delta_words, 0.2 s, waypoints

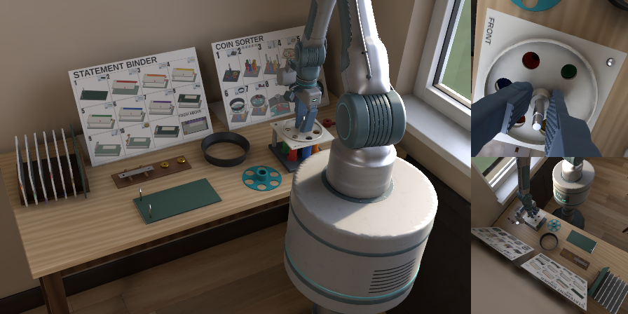R 235 962 1487, 0 100 1, -40 -1 92, 21. Base. Camera 1076, 2 59 81, 100 -3 0

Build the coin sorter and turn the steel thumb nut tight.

R right 0 close 11 B500500500
